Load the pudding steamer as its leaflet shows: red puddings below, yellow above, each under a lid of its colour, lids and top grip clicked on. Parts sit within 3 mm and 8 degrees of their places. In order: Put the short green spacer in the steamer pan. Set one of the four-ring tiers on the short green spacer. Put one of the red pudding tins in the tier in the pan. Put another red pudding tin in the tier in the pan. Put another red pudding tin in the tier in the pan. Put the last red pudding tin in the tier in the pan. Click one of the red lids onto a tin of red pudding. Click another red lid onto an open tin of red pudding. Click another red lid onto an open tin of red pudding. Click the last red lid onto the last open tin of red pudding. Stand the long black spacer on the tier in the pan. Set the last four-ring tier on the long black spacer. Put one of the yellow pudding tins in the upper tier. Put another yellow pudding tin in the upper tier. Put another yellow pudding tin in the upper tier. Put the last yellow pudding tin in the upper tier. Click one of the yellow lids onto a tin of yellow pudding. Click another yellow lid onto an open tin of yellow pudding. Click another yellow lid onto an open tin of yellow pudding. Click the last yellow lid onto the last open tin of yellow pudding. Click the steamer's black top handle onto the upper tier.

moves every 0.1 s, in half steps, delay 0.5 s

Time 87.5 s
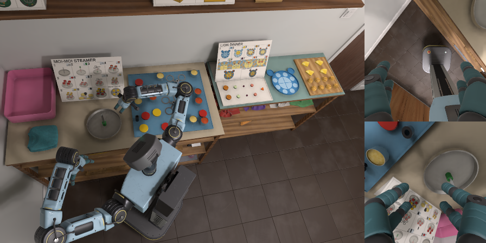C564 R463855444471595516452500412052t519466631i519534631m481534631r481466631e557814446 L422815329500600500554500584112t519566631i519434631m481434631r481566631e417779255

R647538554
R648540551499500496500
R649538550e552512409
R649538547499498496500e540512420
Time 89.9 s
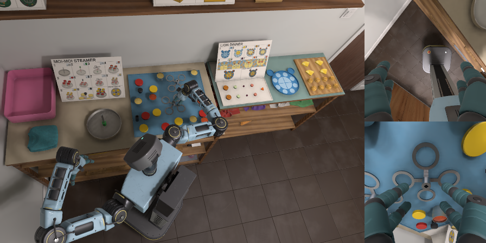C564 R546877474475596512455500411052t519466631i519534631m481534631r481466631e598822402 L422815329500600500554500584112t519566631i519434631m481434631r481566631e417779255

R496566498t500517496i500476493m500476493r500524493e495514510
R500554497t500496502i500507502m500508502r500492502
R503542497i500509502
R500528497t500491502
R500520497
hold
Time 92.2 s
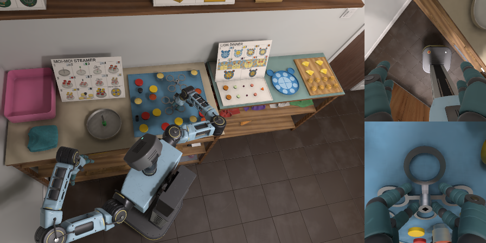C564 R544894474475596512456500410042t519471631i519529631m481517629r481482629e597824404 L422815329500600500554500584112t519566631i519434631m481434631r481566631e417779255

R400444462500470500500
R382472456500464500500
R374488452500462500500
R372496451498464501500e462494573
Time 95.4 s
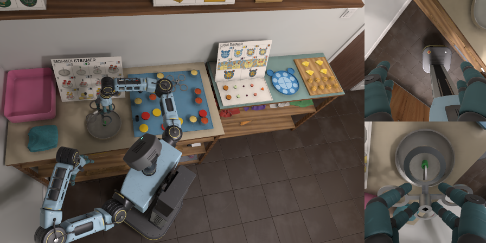C564 R430851431479596483564500423042t519471631i519529631m481517629r481483629e518807448 L422815329500600500554500584112t519566631i519434631m481434631r481566631e417779255

hold
R502516499
R503532497
R503542497500502500500
R502540499e498510501
R502540499e497506500
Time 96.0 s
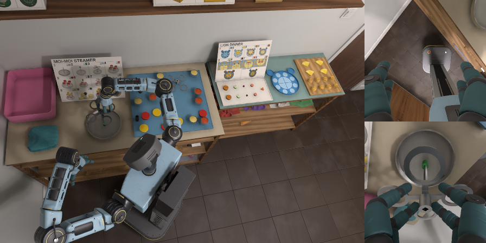C564 R430851431479596483564500423042t519471631i519529631m481517629r481483629e518807448 L422815329500600500554500584112t519566631i519434631m481434631r481566631e417779255

R502548499500500500500
R503570497
R502590499
R503600500
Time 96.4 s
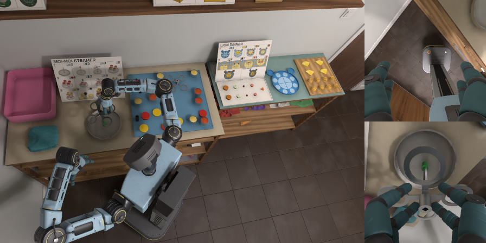C564 R430857431479596483564500423042t519471631i519529631m481517629r481483629e518809449 L422815329500600500554500584112t519566631i519434631m481434631r481566631e417779255

R502594499
R502574499
R502554499
R502536499
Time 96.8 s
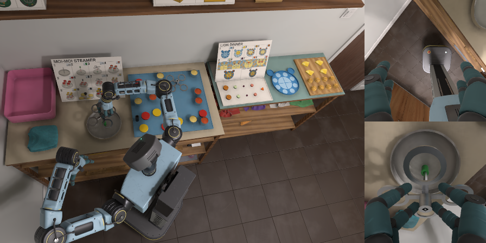C564 R430866431479596483564500423042t519471631i519529631m481517629r481483629e518813449 L422815329500600500554500584112t519566631i519434631m481434631r481566631e417779255

R502524499e493506498
R502514499e496500498
hold
hold
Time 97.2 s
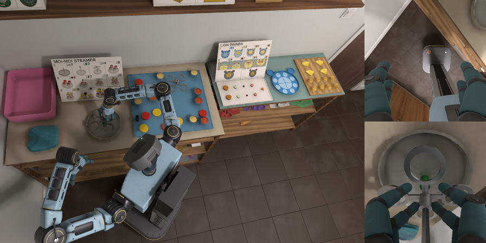C564 R430882431479596482564500423042t519471631i519529631m481517629r481483629e517818449 L422815329500600500554500584112t519566631i519434631m481434631r481566631e417779255

hold
hold
Rm500492497r500508497
Rm500499500r500499500
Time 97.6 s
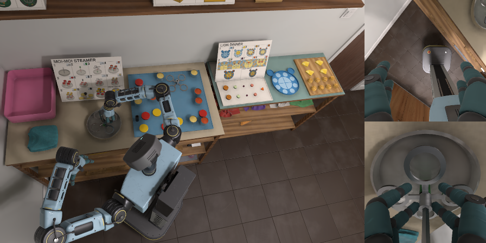C564 R430886431479596483564500423042t519471631i519529631m481517629r481483629e517819448 L422815329500600500554500584112t519566631i519434631m481434631r481566631e417778255

Rt500498500i500502500m500502500r500498500
Rt500495500i500505500m500504500r500496500
Rt500494500i500507500m500514501r500487501
Rt500497500i500504500m500515501r500486501
Rt500499500m500512501r500488501
Rm500506501r500494501
R512490505502504499500r500497501
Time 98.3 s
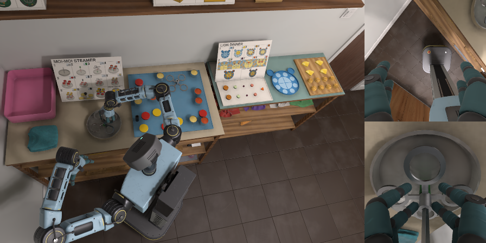C564 R430887431479596483564500423045t519469631i519531631m481520629r481480629e517819448 L422815329500600500554500584112t519566631i519434631m481434631r481566631e417778255

R532476520503510497500
R559466539503520495500m500501500
R589466559505528493500
R607470572505536490500
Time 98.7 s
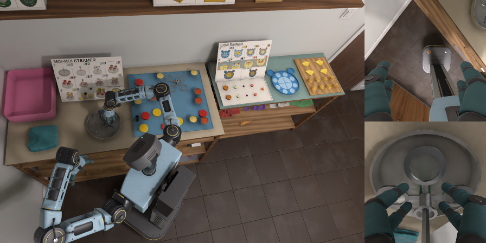C564 R430887431479596483564500423053t519466631i519534631m481533631r481467630e517819448 L422815329500600500554500584112t519566631i519434631m481434631r481566631e417778255

R618478578505538488500
R620482580504540486500
R618484581504540486500
R618488581504540486500
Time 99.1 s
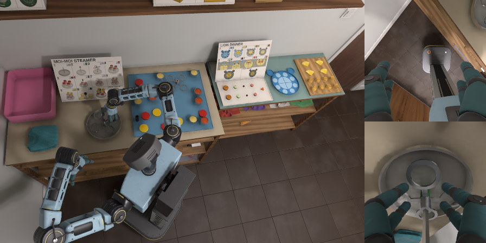C564 R438882437479597487556501417053t519466631i519534631m481534631r481466631e525817450 L422815329500600500554500584112t519566631i519434631m481434631r481566631e417779255

R621492581504540486500
R621496581503542485500
R621498581503542485500
R621500581501542483500
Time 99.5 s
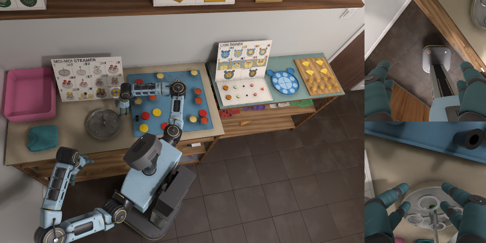C564 R458879451483598494535500406053t519466631i519534631m481535631r481465631e543816449 L422815329500600500554500584112t519566631i519434631m481434631r481566631e417779255

R621500581500540484500
R613500575501538486500e540506479
R597500565500532487500e531506484
R570498546499524490500e518506490
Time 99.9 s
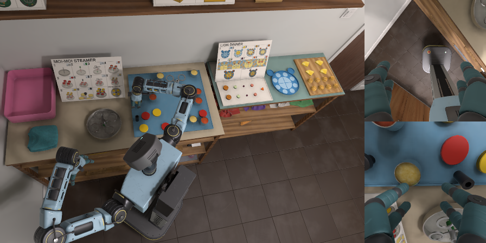C564 R479878465490599499512500401053t519466631i519534631m481535631r481465631e558816445 L422815329500600500554500584112t519566631i519434631m481434631r481566631e417779255

R539498525e507502496
R515498508e502500499
Re500500500
hold
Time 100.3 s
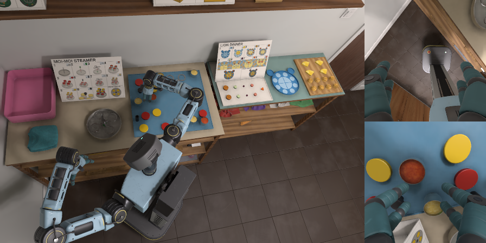C564 R498878479498600500489500401053t519466631i519534631m481535631r481465631e566816442 L422815329500600500554500584112t519566631i519434631m481434631r481566631e417779255

hold
hold
hold
hold
